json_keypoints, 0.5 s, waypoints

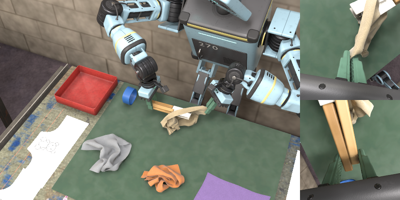R 494 -158 953, -1 10 -100, 100 -1 -1, 31. L 438 69 960, 34 -35 -87, -71 -70 0, 3. Base. Camera 1405 322 2158, -58 -31 -75, -44 90 -3
{"right": {"points": [496.0, -169.3, 1072.4, 468.7, -157.3, 953.3, 519.9, -157.7, 952.6]}, "left": {"points": [396.9, 111.3, 1064.8, 429.8, 60.9, 960.4, 446.6, 77.3, 960.4]}, "base": [0.0, 0.0, 0.000]}

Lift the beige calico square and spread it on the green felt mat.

{"right": {"points": [496.2, -170.2, 1072.6, 484.5, -158.3, 953.3, 504.6, -158.5, 953.1]}, "left": {"points": [398.7, 118.6, 1065.4, 431.1, 67.9, 960.9, 449.1, 85.7, 960.9]}, "base": [0.0, -0.1, 0.000]}
